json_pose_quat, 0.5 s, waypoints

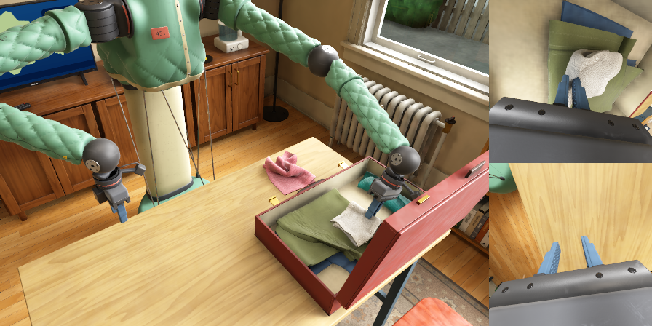R 636 -465 182, 0 0 -100, 100 8 0, 40. L 1018 213 77, -3 -41 -91, -5 -91 41, 8. Base. Camera 1410 -602 939, -62 47 -63, 60 80 1
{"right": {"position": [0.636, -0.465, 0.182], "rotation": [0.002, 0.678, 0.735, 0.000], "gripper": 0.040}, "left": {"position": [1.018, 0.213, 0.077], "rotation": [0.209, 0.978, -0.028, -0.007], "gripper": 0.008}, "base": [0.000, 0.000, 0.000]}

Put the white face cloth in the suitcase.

{"right": {"rotation": [0.001, 0.683, 0.731, 0.003]}, "left": {"position": [1.019, 0.224, 0.069], "rotation": [0.210, 0.977, -0.028, -0.006], "gripper": 0.005}, "base": [-0.001, 0.000, 0.000]}
